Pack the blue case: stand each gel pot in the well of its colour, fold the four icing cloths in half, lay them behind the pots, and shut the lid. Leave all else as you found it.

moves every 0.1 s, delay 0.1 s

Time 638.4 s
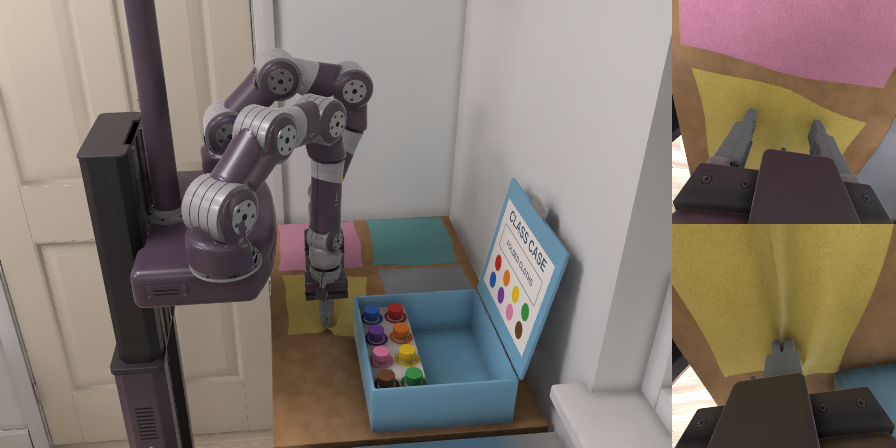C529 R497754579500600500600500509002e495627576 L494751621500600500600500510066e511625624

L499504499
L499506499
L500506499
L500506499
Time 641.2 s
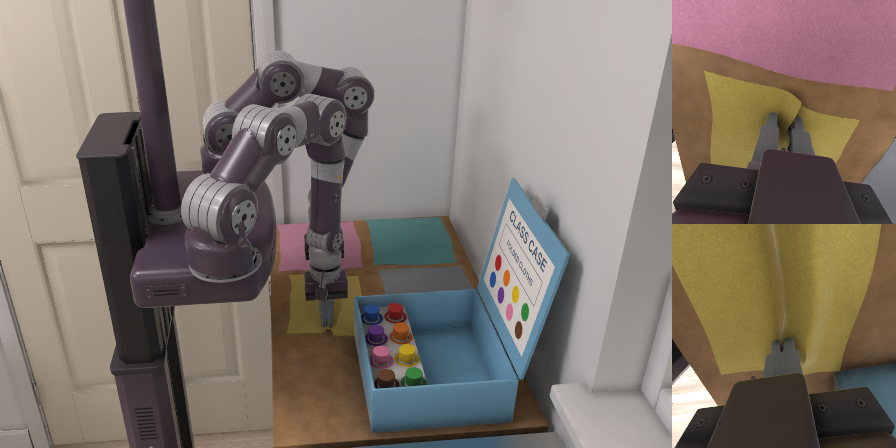C529 R497754579500600500600500509002e495627576 L494754621500600500600500509018e512629624

L500501500500500499493
hold
L500501499500500500495
L500501499500500500495
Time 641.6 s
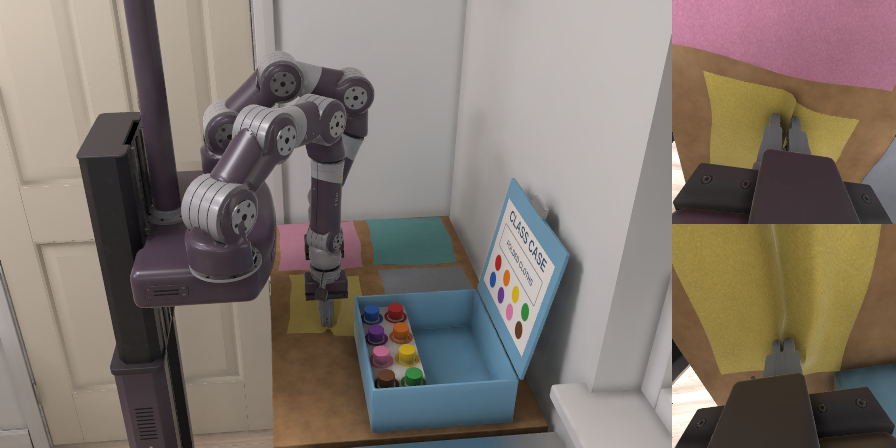C529 R497754579500600500600500509002e495627576 L494754621500600500600500509004e512629624

hold
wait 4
L499501499500500500495
hold
hold
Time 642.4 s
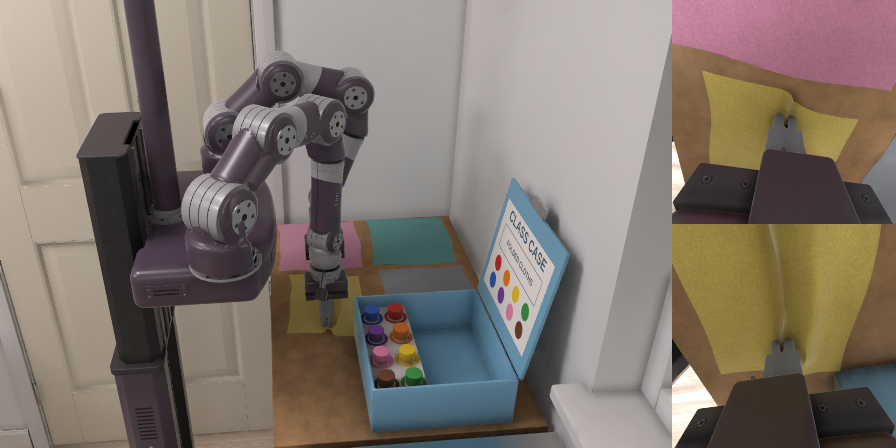C529 R497754579500600500600500509002e495627576 L495754621500600500600500510002e512629624

hold
hold
R500497499 L498497499
R500493499 L498493499
R500486499 L499486499
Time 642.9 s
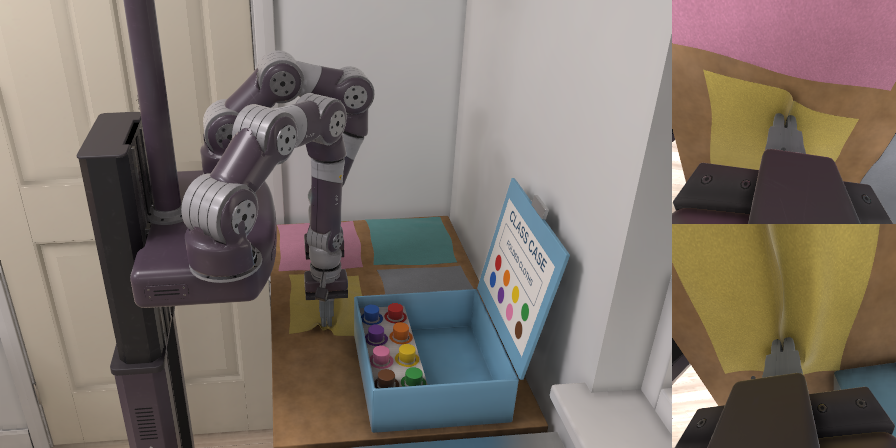C529 R497753579500600500600500509002e495626575 L494753621500600500600500509002e512628624

R499480499 L499480499
R499474499 L498474499
R499470499 L498470499
R500468499 L499468499
